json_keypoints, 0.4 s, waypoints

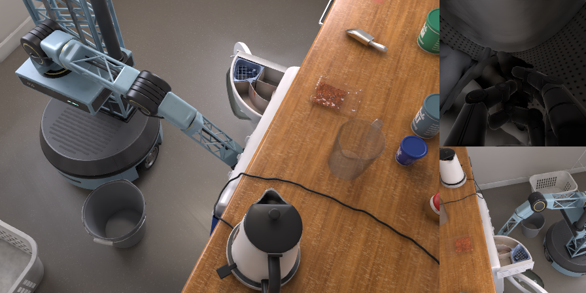R 115 1043 414, 21 81 -55, 94 -1 34, 3, tips 0 -3 169, 30 7 176, 0 23 175, -30 -25 119. Camera 734 1042 1884, -46 -22 -86, -44 90 1
{"arm": {"points": [89.8, 946.0, 480.1, 103.9, 1043.4, 410.5, 125.2, 1043.2, 418.2], "thumb": [0.0, -2.9, 169.5], "index": [30.3, 6.9, 175.5], "middle": [0.0, 23.1, 174.9], "ring": [-30.3, -24.9, 118.9]}}

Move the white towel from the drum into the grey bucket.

{"arm": {"points": [65.3, 899.2, 512.1, 66.6, 1011.9, 469.5, 86.5, 1010.4, 471.0], "thumb": [0.0, 9.9, 160.6], "index": [30.3, 6.3, 175.0], "middle": [0.0, 6.5, 168.8], "ring": [-30.3, -25.0, 119.1]}}
